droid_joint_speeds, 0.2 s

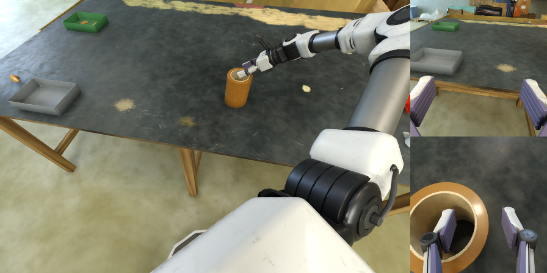R joints 142 65 84 6 -30 90, 595 -566 143, 65 38 -66, 51 -86 0, 56. L joints 144 58 121 100 -43 -3, 578 324 250, 80 -59 -7, -60 -80 -1, 96. Torso joints 717. Camera 114 -41 637, 47 -31 -83, -56 -83 0

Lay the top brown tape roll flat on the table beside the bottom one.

[0.02, 0.02, 0.04, -0.04, 0.06, 0.05, 0.83, 0.00, 0.00, 0.00, 0.00, 0.00, 0.00, 0.00, 0.000]
